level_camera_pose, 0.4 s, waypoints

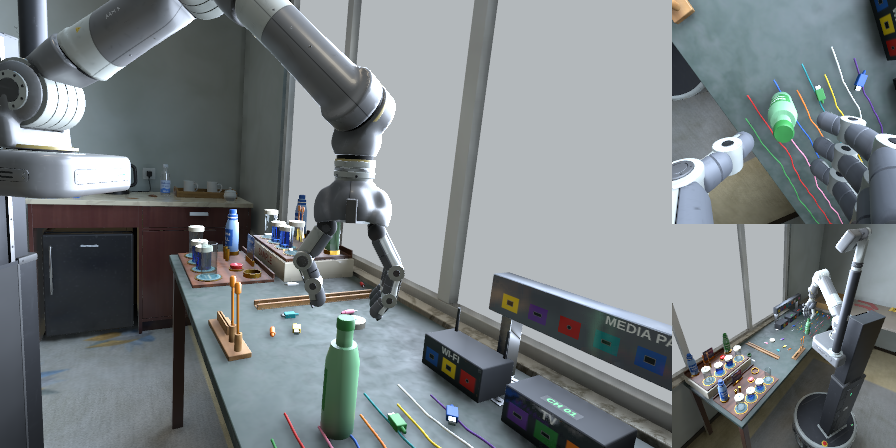R 33 195 561, 3 100 0, 100 -3 -7, 67, tips 0 -46 176, 30 44 178, 0 44 178, -30 43 178. Base. Camera 421, 1 15 99, 100 -8 0
R508549390503600500600497493067t500500500i500500500m500500500r500500500 B500500500

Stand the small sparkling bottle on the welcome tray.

R508571390503600500600497492067
